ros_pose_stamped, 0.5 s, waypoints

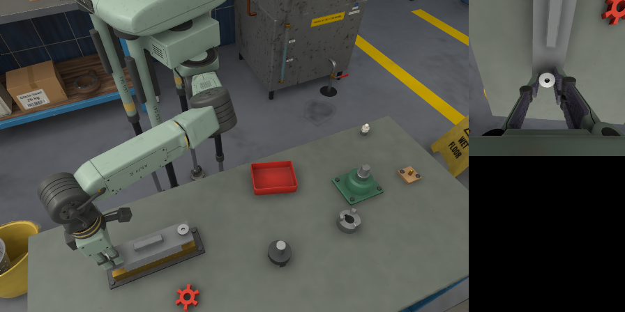R 527 -527 960, 0 0 -100, 96 -28 0, 26. Base. Camera 958 -509 1670, -48 43 -77, 68 73 -2
pose: {position: {x: 0.5266, y: -0.5266, z: 0.9600}, orientation: {x: -0.798, y: -0.602, z: 0.001, w: 0.002}}
gripper: {position: 0.0260}
base: {forward: 0.0000, left: 0.0000, turn_left: 0.000}

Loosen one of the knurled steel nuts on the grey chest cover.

pose: {position: {x: 0.5266, y: -0.5266, z: 0.9620}, orientation: {x: -0.799, y: -0.602, z: 0.000, w: 0.002}}
gripper: {position: 0.0362}
base: {forward: 0.0003, left: -0.0005, turn_left: 0.000}
